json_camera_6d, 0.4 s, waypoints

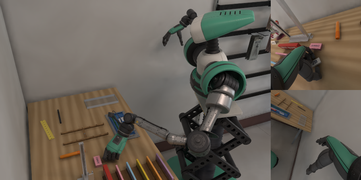R 254 -307 1706, 0 87 50, -100 1 -3, 96, tips 15 -12 123, 21 106 124, 4 106 125, -13 107 122, -28 104 102. L -120 327 1245, -16 80 58, 53 -43 73, 20, tips 17 -22 107, 17 -71 108, 7 -43 74, -10 -40 66, -21 -40 59. Base. Camera 901, 1 -87 -50
{"right": {"position": [0.254, -0.307, 1.706], "rotation": [0.033, 0.499, -0.866, -0.999, 0.012, -0.031], "gripper": 0.096, "thumb": [0.015, -0.012, 0.123], "index": [0.021, 0.106, 0.124], "middle": [0.004, 0.106, 0.125], "ring": [-0.013, 0.107, 0.122], "little": [-0.028, 0.104, 0.102]}, "left": {"position": [-0.120, 0.327, 1.245], "rotation": [-0.830, -0.428, 0.358, 0.535, -0.428, 0.728], "gripper": 0.020, "thumb": [0.017, -0.022, 0.107], "index": [0.017, -0.071, 0.108], "middle": [0.007, -0.043, 0.074], "ring": [-0.010, -0.040, 0.066], "little": [-0.021, -0.040, 0.059]}, "base": [0.000, 0.000, 0.000]}

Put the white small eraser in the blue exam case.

{"right": {"position": [0.254, -0.308, 1.706], "rotation": [0.033, 0.499, -0.866, -0.999, 0.012, -0.031], "gripper": 0.096, "thumb": [0.015, -0.012, 0.123], "index": [0.021, 0.106, 0.124], "middle": [0.004, 0.106, 0.125], "ring": [-0.013, 0.107, 0.122], "little": [-0.028, 0.104, 0.102]}, "left": {"position": [-0.119, 0.323, 1.243], "rotation": [-0.830, -0.428, 0.358, 0.535, -0.428, 0.728], "gripper": 0.014, "thumb": [0.018, -0.027, 0.107], "index": [0.018, -0.067, 0.108], "middle": [0.007, -0.043, 0.074], "ring": [-0.010, -0.040, 0.066], "little": [-0.021, -0.040, 0.059]}, "base": [0.000, 0.000, 0.000]}
